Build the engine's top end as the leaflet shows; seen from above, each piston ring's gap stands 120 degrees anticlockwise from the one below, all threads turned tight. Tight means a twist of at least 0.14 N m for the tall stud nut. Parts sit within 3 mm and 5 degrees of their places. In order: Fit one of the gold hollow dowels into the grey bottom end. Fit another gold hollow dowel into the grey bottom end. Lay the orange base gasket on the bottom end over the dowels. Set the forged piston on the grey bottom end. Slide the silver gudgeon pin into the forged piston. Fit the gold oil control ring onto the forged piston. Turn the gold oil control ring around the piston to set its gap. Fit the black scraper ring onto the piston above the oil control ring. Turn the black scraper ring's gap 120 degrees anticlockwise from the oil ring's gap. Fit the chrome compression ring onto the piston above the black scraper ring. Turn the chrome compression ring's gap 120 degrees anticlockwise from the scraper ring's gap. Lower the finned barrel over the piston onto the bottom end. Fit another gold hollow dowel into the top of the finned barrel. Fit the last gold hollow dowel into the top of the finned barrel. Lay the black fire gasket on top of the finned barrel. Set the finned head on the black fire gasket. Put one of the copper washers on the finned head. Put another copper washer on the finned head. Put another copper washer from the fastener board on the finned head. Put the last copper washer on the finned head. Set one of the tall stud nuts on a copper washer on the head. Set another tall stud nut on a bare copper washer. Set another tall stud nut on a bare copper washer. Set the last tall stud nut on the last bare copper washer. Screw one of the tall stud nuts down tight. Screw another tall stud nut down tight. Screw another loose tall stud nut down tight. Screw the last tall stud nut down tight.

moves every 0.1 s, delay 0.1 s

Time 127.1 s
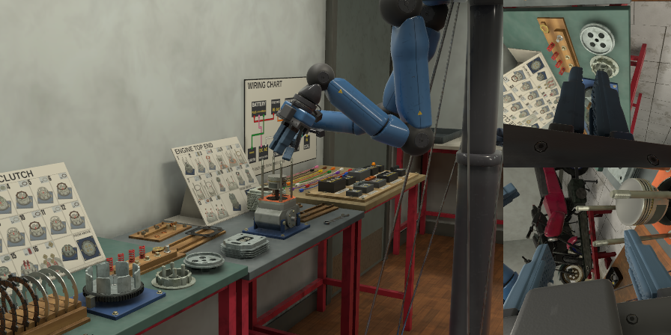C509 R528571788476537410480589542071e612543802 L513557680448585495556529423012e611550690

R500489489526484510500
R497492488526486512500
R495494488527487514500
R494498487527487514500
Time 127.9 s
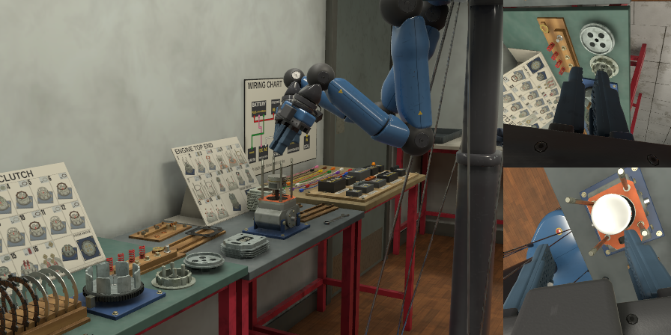C509 R525566777487592463429517568071e606542790 L513557680448585495556529423012e611550690

R488517496521487495500
R490516499517491494500
R492516501512494495500
R495521502507497497500
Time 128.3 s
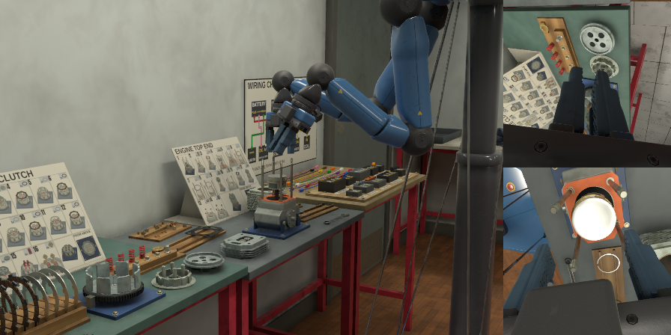C509 R520573775497600493416501554071e598538783 L513557680448585495556529423012e611550690

R498527501503499499500
R500531500
R500532500
R500527500
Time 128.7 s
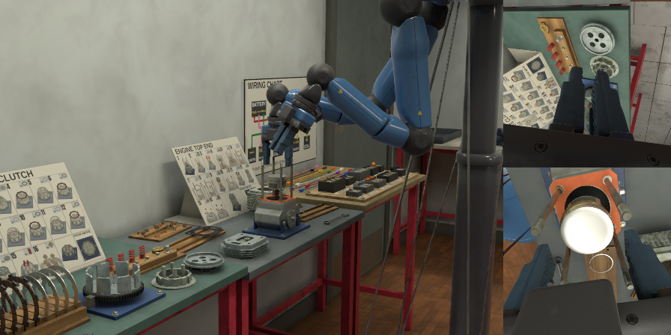C509 R518583775500600500414500552071e597538782 L513557680448585495556529423012e611550690

R500520500
R500510500
hold
hold
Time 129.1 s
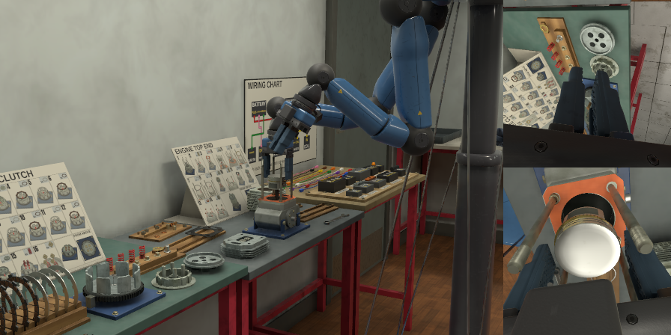C509 R518594775500600500414500552071e598539782 L513557680448585495556529423012e611550690

hold
hold
R500500500500507500500
R500501500500515500500
R500502500500520500500
